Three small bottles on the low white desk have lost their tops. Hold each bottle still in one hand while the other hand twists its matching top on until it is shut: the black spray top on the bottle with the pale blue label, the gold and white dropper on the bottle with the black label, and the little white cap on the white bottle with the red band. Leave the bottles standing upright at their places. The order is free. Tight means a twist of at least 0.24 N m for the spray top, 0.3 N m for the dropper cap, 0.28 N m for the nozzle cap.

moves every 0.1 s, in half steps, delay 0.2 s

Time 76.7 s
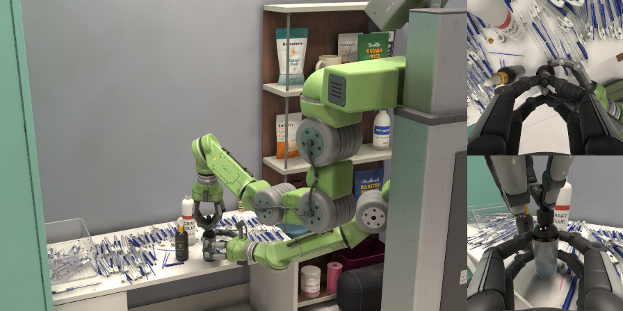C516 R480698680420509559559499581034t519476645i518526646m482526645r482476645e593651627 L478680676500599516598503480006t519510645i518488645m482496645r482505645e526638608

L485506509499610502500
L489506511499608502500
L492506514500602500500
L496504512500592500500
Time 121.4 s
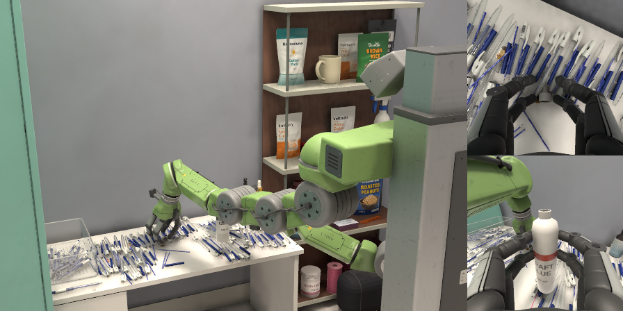C516 R490673691424509564565499576034t518476646i518526646m482525646r482476646e608688626 L437706712475594524569500573030t518523646i518477647m482478647r482522646e502650638

Lt500496500m500505500r500496500
Lt500496500i500505500m500505500r500496500
Lt500496500i500505500m500505500r500496500
Lt500496500i500505500m500501500r500501500
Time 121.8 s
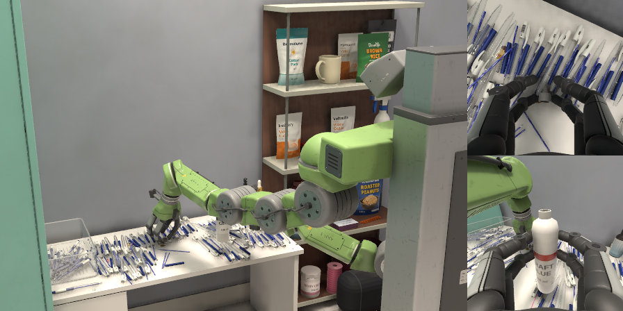C516 R490673691424509564565499576034t518476646i518526646m482525646r482476646e608688626 L437706712475594524569500573023t518520646i518481647m482481647r482518646e502650638

Lt500496500i500505500m500500499
Lt500496500i500505500m500500499
Lt500496500i500505500
Lt500496500i500505500
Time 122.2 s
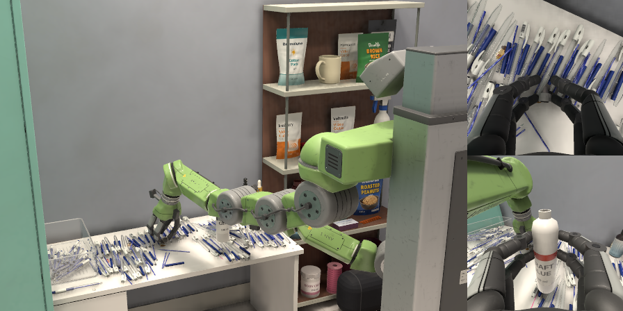C516 R490673691424509564565499576034t518476646i518526646m482525646r482476646e608688626 L437706712475594524569500573013t518515646i518486647m482482647r482519647e502650638

Lt500496500i500505500
Lt500496500i500505500
Lt500496500i500504500
Lt500496500
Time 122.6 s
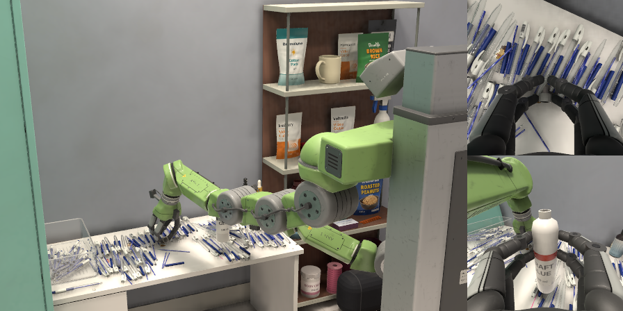C516 R490673691424509564565499576034t518476646i518526646m482525646r482476646e608688626 L437706712475594524569500573002t518510646i518492647m482482647r482519646e502650638

Lt500498499i500504498m500504499r500497499
Li500506497m500505499r500495499
hold
Lt500497499i500506498m500505499r500495499
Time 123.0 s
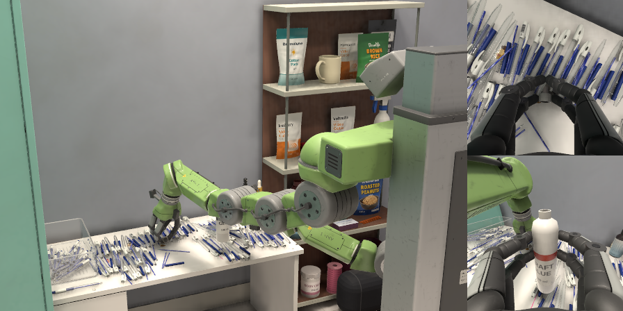C516 R490673691424509564565499576034t518476646i518526646m482525646r482476646e608688626 L437706712475594524569500573000t518507647i518494647m482482646r482519646e502650638

Li500506498
hold
Lm500505498
hold
